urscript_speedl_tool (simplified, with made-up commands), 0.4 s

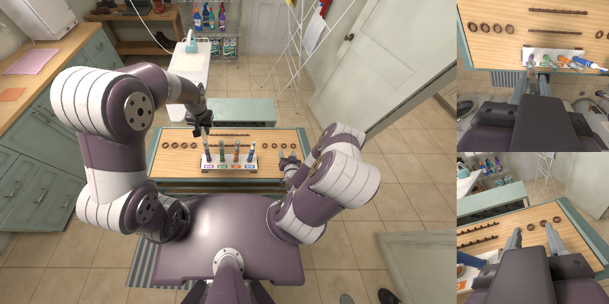R 308 702 395, 13 38 92, 99 1 -15, 52. L -107 527 407, 1 99 13, 99 1 -14, 25. Base. Head 0 60. Camera 864, 0 87 50, 100 0 0

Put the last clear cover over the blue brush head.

right: speedl(in_tool([0.000, 0.000, 0.000, 0.00, 0.00, 0.00]), a=5)
right: rq_move(115)
left: speedl(in_tool([0.037, 0.228, 0.016, -0.09, -0.01, 0.68]), a=5)
left: rq_move(202)
set_base([0.000, 0.000, 0.000])
set_head([0.00, 0.00])
